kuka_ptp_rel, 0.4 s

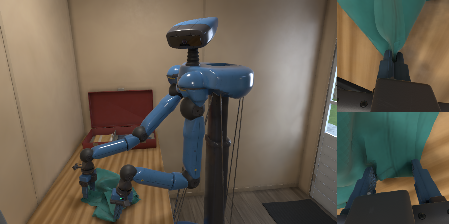R joints -28 45 44 -2 -85 -134, 626 65 33, 7 0 -100, 31 95 3, 58. L joints 13 -5 119 4 -98 -100, 449 285 49, 30 0 -95, -95 -3 -30, 5. Torso joints 665. Base. Camera 297 1166 785, -11 -96 -27, -99 12 -2

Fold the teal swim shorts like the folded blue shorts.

R: PTP_REL {A1 0.00, A2 0.82, A3 -3.14, A4 -0.06, A5 2.08, A6 0.84}
R: GRIP(55.0)
L: GRIP(0.0)
